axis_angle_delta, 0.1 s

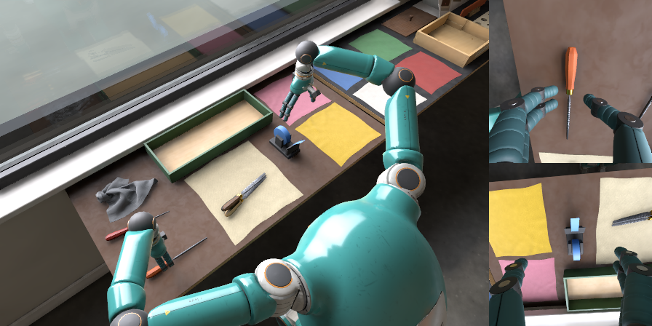R 543 -274 250, 0 0 -100, 0 100 0, 126, tips 0 -75 146, 12 74 147, -12 74 147. L 434 404 68, 0 -2 -100, 100 -2 0, 38, tips 0 28 145, 12 -27 146, -12 -27 147. Base. Camera -69 425 1119, 49 -35 -80, -61 -79 -2

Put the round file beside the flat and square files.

right position: 0.0 0.0 0.0
left position: -0.1 0.9 -1.5; rotation: 0.82 -0.45 0.36 0.1; gripper: 3.8; thumb: 0.0 0.0 0.0; index: 0.0 -0.1 0.0; middle: 0.0 0.0 0.0
base: 0.0 0.0 0.0
